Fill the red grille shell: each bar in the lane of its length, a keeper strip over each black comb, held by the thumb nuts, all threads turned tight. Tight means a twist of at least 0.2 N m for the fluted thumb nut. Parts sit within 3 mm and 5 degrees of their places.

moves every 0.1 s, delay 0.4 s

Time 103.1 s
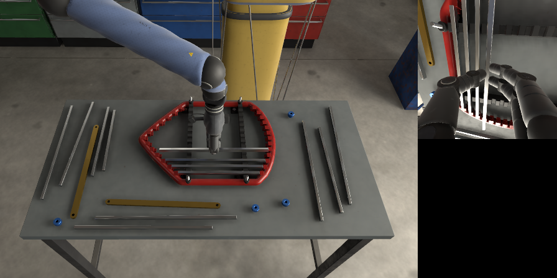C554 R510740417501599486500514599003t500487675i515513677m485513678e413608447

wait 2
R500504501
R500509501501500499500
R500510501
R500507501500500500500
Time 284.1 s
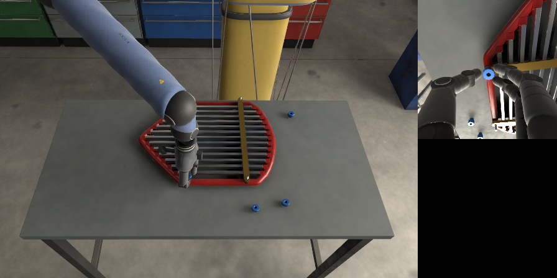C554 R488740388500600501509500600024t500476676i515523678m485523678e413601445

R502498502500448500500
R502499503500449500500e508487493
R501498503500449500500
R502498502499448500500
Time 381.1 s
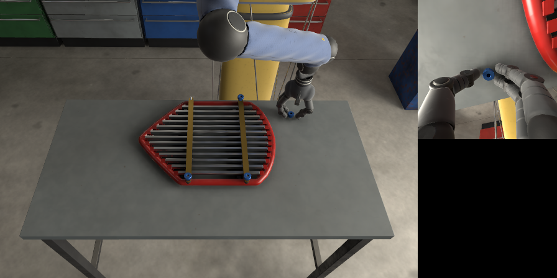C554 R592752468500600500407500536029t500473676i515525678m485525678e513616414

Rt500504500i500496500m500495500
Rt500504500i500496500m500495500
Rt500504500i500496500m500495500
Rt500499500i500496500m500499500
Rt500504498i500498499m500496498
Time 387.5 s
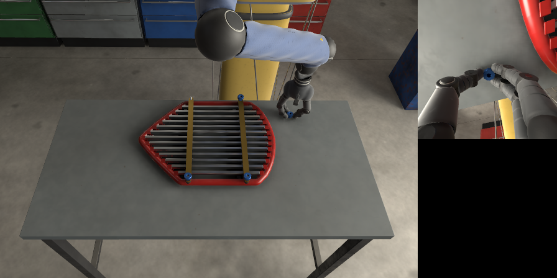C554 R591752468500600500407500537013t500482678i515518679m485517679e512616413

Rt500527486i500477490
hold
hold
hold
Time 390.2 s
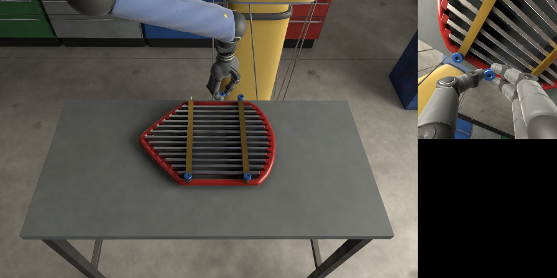C554 R517733478500600500416500446009t500484676i515516678m485516678e436594428

R472506506500489500500e448511555
R484504503500493501500e467511537
R494502501e485507517
Re494500506
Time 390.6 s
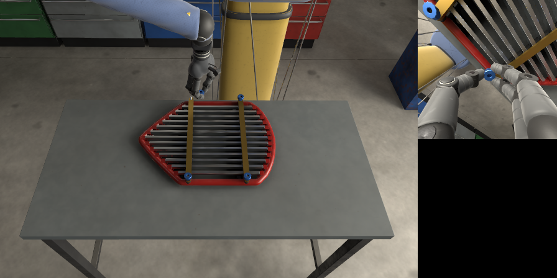C554 R496733481499600500433499426009t500484676i515516678m485516678e410590447

hold
R502498501499500500500
R501501503499495500500
R501502503500489500500e487512516
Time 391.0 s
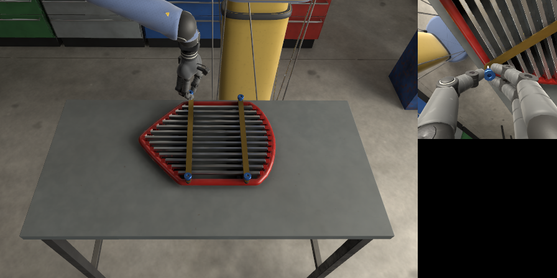C554 R488735483499600500441500419009t500484676i515516678m485516678e397593461

R502502502500489500500e486516519
R501502502
R502502501e490510514
R502502501e489512516
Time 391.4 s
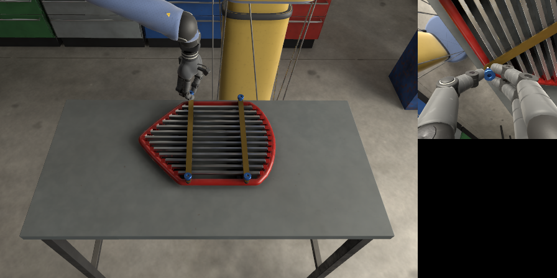C554 R488735483499600499443499418009t500484676i515516678m485516678e396594462

R501502501e488510516
R501502501e489509515
R501501501
hold
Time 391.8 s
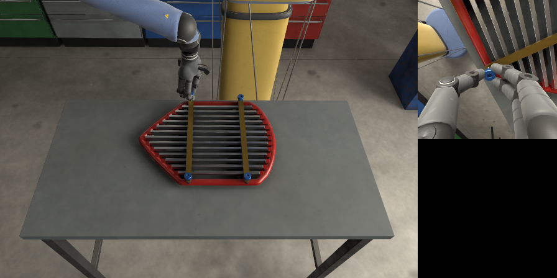C554 R488737483500600499452499412009t500484676i515516678m485516678e394599466

hold
R502501501e493504510
R501503501e492509514
R501504501500501500500e491509514
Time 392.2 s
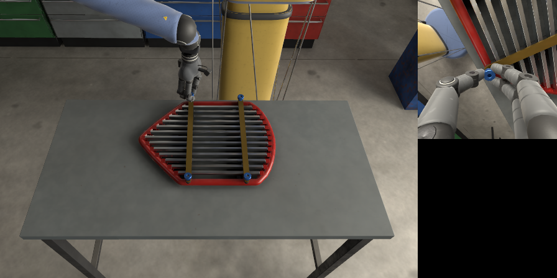C554 R488738483500600500452499412009t500484676i515516678m485516678e392604469

R501502501500503500500e491507513
R502500501500511500500
R502499500500521500500
R502499500500533499500
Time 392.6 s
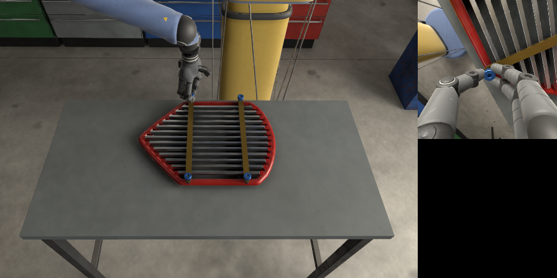C554 R488739483499600500452499413009t500484676i515516678m485516678e391606471

R502499500500542499500e496498507
R502499500500546500500
R502499500500546500500
R502499500500547499500
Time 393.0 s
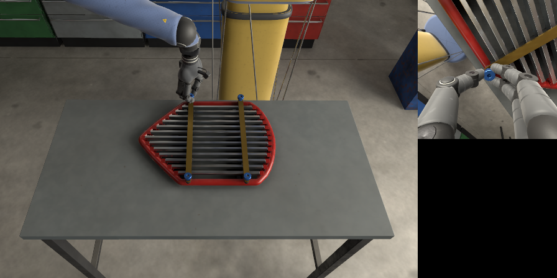C554 R488740483500600500438499421009t500484676i515516678m485516678e390608472

R501499500500544499500e495499509
R501499501500528500500
hold
hold
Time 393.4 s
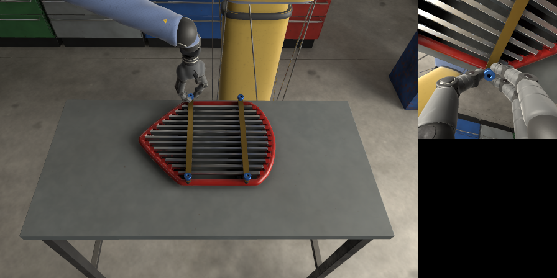C554 R489740482499600500403499474009t500484676i515516678m485516678e391609472

hold
Rt500514494i500488495m500488495
Rt500501500i500499500m500499500
Rt500499500i500501500m500501500
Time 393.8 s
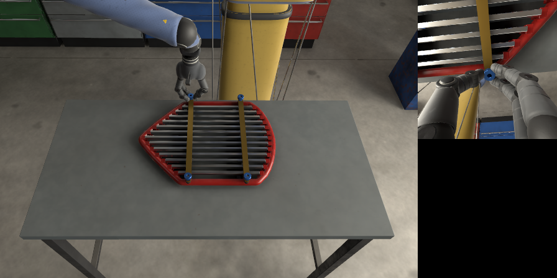C554 R489740482499600500401500516009t500484676i515516678m485516678e391609472

Rt500498500i500503500m500503500
Rt500497500i500504500m500504500
Rt500495500i500505500m500506500
Rt500495500i500505500
Rt500497500i500502500
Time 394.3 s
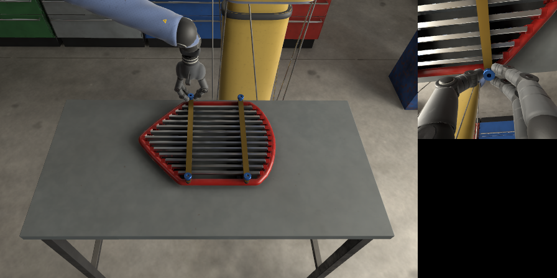C554 R489740482500600500401500515013t500481677i515518678m485517678e390609473

Rm500501500
hold
hold
R502498501
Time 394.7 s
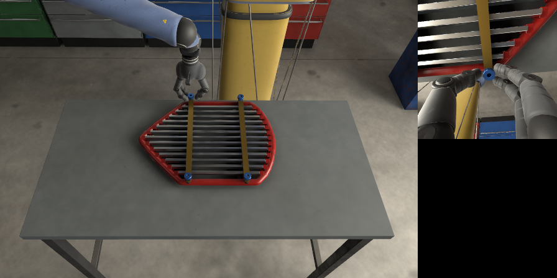C554 R489740482500600500401500515024t500476677i515523678m485523678e390609473

R495496496
R483494489
R474495489
R472497497
R477498508t500505498
R486499520500500500500t500507498e483503538
R498499525e489510528
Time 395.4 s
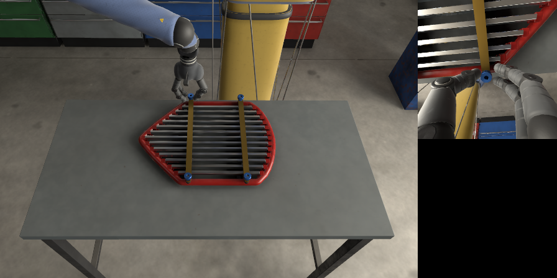C554 R486739480500600500401500515027t500474677i515523678m485523678e387607477

R510499526e498511509
R520499517
R525500505t500498501
R523500494
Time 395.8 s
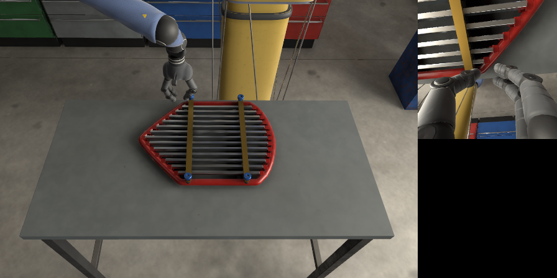C554 R476738481500600500401500516024t500477676i515523678m485523678e379604491

R516499483t500494502
R504499476t500493502
R491499474
R481499483
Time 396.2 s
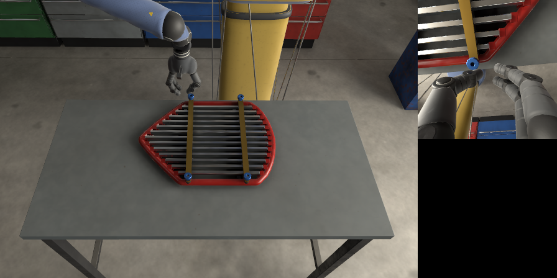C554 R482738488500600500401500515020t500481675i515523678m485523678e382609487

R476499494t500505499
R478499508t500507498e482489533
R485499520t500508498
R498499526t500506498
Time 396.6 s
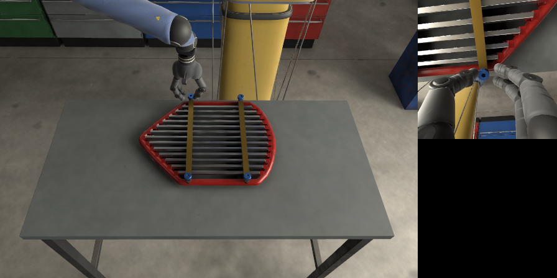C554 R485739480500600500401500515031t500470678i515523678m485523678e385609482

R511499526
R520499517
R524499506t500498501
R522499494t500497501
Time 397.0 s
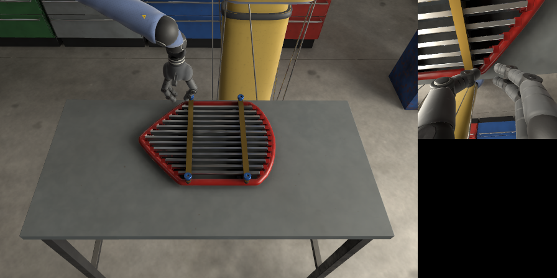C554 R476739481500600500401500516024t500476676i515523678m485523678e379606492

R516499483t500494502
R504499476t500493503e503492492
R490500473t500496502e493488509
R481500482e484488524
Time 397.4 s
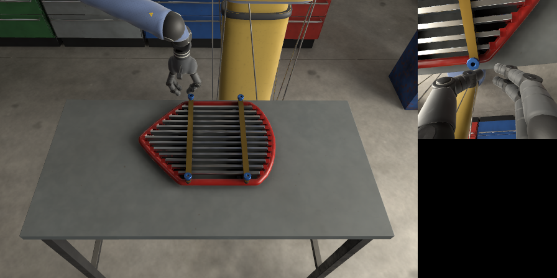C554 R482739488500600500401500515019t500481674i515523678m485523678e382610487

R476499495t500504499e480489534
R478499509t500506498
R485499520t500507498
R497499526t500506498
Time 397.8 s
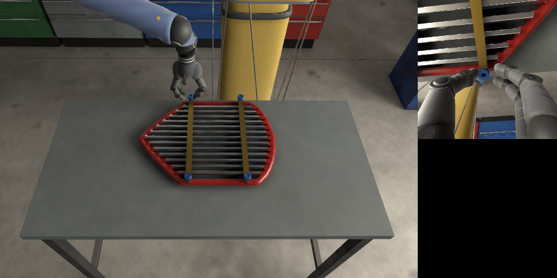C554 R485739480500600500401500515030t500470678i515523678m485523678e385609481

R510499526
R520499518
R525499506t500497501
R522500494e516505472
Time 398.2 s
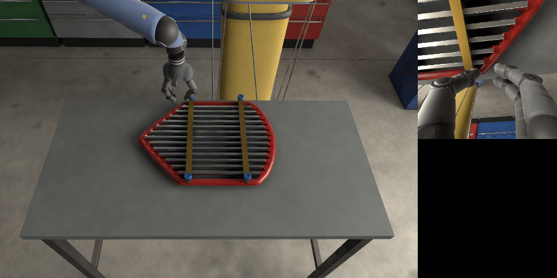C554 R476739481500600500401500516024t500476676i515523678m485523678e379606492

R515499483t500495502
R504499476t500494502
R491499474
R480499483
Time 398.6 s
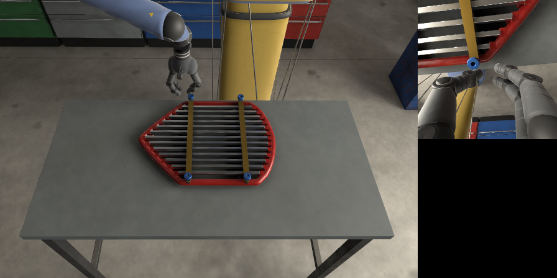C554 R483739488500600500401500515020t500480675i515523678m485523678e382610487

R475499495t500504499
R478499508t500506499
R485499520t500508498
R497499526t500507498
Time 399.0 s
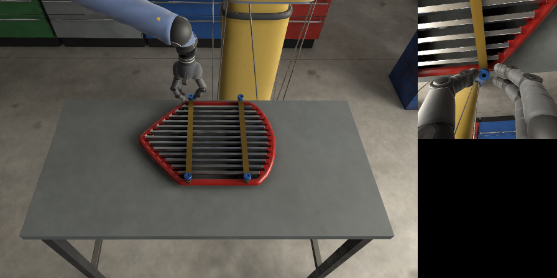C554 R485739480500600500401500515030t500470678i515523678m485523678e385609481

R510499526
R519499517t500499500e508507486
R524499507e515507473
R525500493t500497501
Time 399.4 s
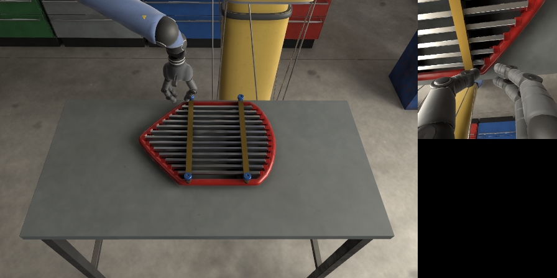C554 R476739481500600500401500516024t500476677i515523678m485523678e379606492

R523500482t500494502
R516500480t500493502
R507500488
Rt500499500
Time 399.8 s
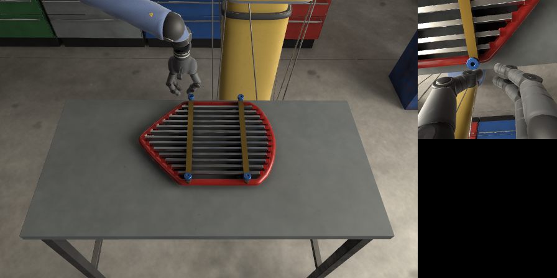C554 R482739488500600500401500515020t500481675i515523678m485523678e382609486

Rt500501500
R501498502
hold
R500499499
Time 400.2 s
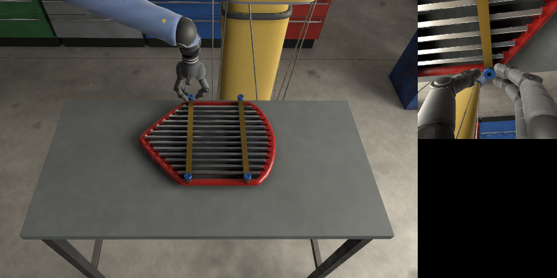C554 R489740482500600500401500515026t500474677i515523678m485523678e389611476

R490498492
R479498487
R474498492
R474499502
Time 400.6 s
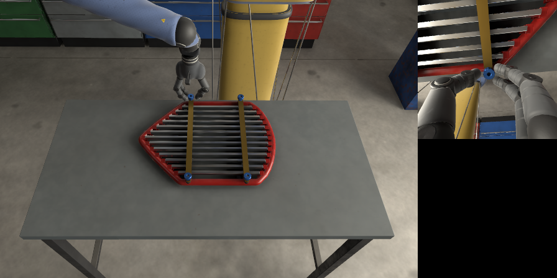C554 R489740482500600500401500515025t500475677i515523678m485523678e389611476

R481499515t500504499
R491499524t500505499e487496526
R505499528e498501508
R517499524
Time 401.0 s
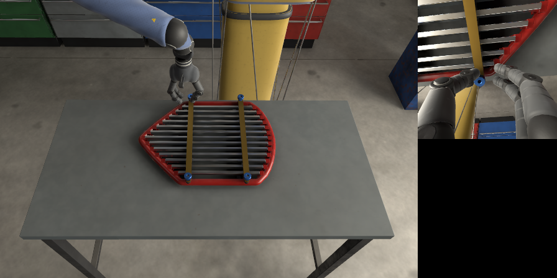C554 R482739478500600500401500516028t500472677i515523678m485523678e383608484

R525499512t500498500
R528500500
R525500487t500495501
R519499479t500494502
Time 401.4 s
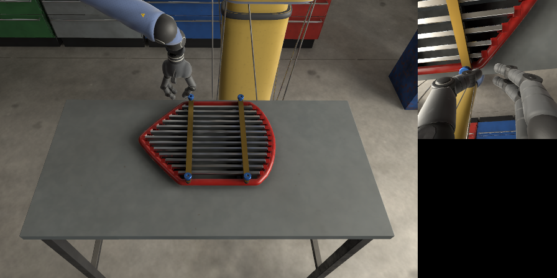C554 R477739485500600500401500516022t500478676i515523678m485523678e379606493

R511499483t500496502
Rt500499501
hold
Rt500501499
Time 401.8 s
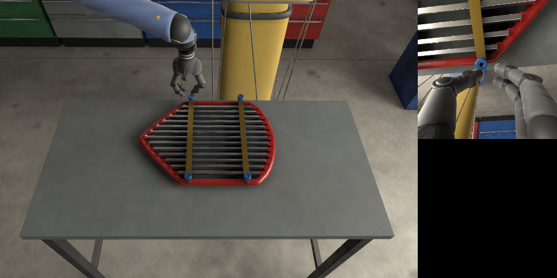C554 R486740487500600500401500515023t500478676i515523678m485523678e386611480

hold
hold
R501499501500487500500
R501499502500472500500e498497505
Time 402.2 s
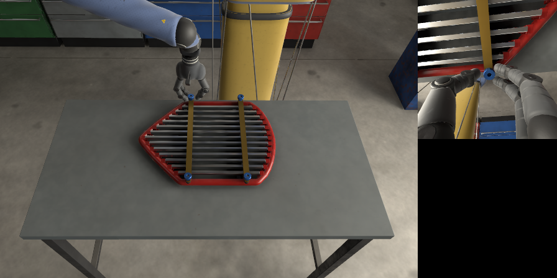C554 R489740482500600500401500516026t500474677i515523678m485523678e389612476

R501499502500462501500
R501499502500457501500
R501499502500454500500e496497506
R501499502500454500500
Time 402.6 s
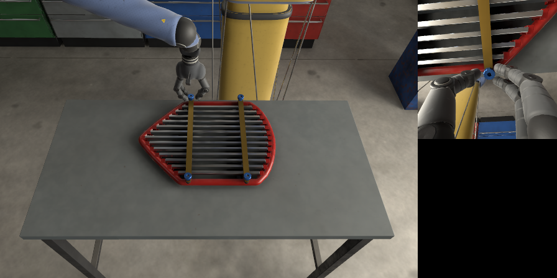C554 R489740482500600500400500509025t500475676i515523678m485523678e389612476

R500498502500454500500
R500499502500457500500e495496507
R501499501500473500500
R501499501500490500500
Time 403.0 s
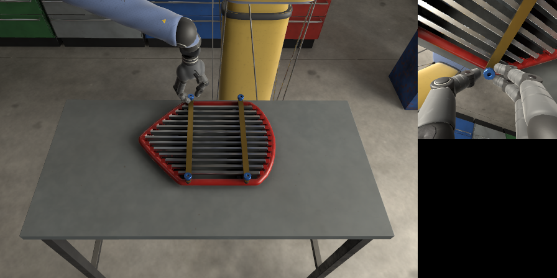C554 R489740483500600500413500450025t500475676i515523678m485523678e389611475

hold
R501499501
Rt500504500i500496500m500496500
Ri500495500m500495500
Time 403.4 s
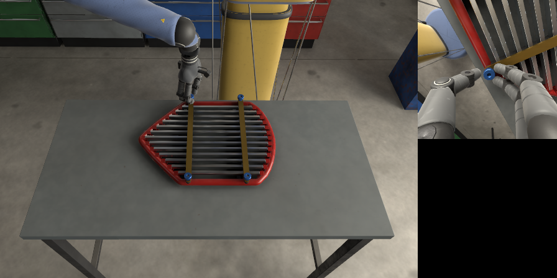C554 R488740483500600500453500411025t500475676i515523678m485523678e389610475

Rt500504500i500495500m500495500
R502498501500502501500t500504500i500495500m500495500
R502498501500504500500t500504500i500499500m500500499
R502499501500511500500t500504498i500496498m500496498
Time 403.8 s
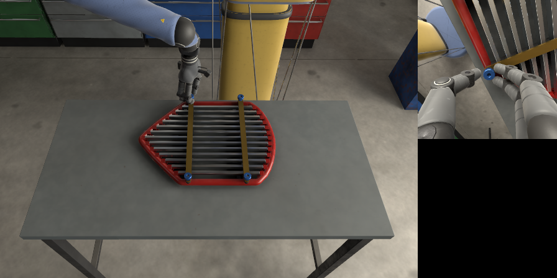C554 R488740483500600500455500411024t500476676i515522678m485522678e389610476

R501499502500519500500t500514494i500488495m500486495
R502499501500532500500t500524488i500480491m500478491
R502499500500542500500t500526487i500478491m500477491
R502498500500547500500i500478491e497499505
